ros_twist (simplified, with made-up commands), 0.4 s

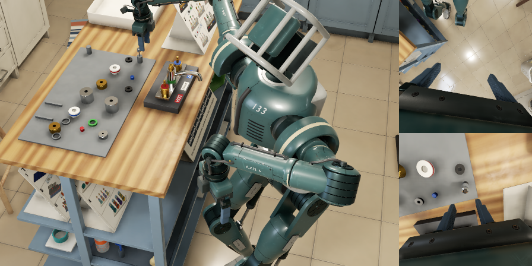R 211 -701 109, 0 1 -100, -66 -75 -1, 46. L 343 237 257, 0 0 -100, 0 100 0, 110. Base. Camera 768 1090 1485, -29 -64 -71, -91 41 0

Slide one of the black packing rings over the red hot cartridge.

right_twist: {linear: {x: 0.124, y: -0.110, z: -0.089}, angular: {x: 0.02, y: -0.01, z: 0.00}}
right_gripper: {position: 0.046}
left_twist: {linear: {x: 0.000, y: 0.000, z: 0.000}, angular: {x: 0.00, y: 0.00, z: 0.00}}
left_gripper: {position: 0.110}
cmd_vel: {linear: {x: 0.000, y: 0.000}, angular: {z: 0.000}}
